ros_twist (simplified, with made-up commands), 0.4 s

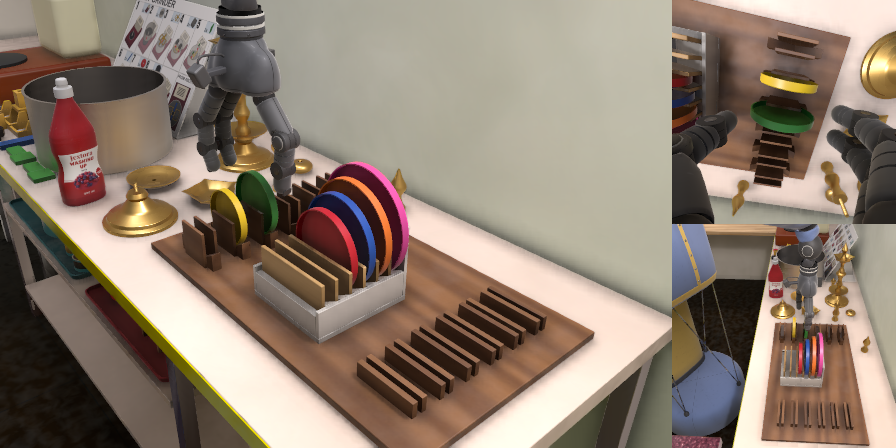R 611 163 124, 0 -1 -100, -61 79 -1, 104, tips 0 -64 177, 15 62 178, -15 62 178. Camera 580 -655 471, 16 87 -47, 98 -18 0

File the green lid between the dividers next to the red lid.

twist: {linear: {x: 0.001, y: -0.002, z: -0.076}, angular: {x: 0.00, y: 0.00, z: 0.02}}
gripper: {position: 0.081}
thumb: {thumb_x: 0.000, thumb_y: 0.032, thumb_z: -0.001}
index: {index_x: 0.000, index_y: -0.034, index_z: 0.000}
middle: {middle_x: 0.000, middle_y: -0.032, middle_z: 0.000}
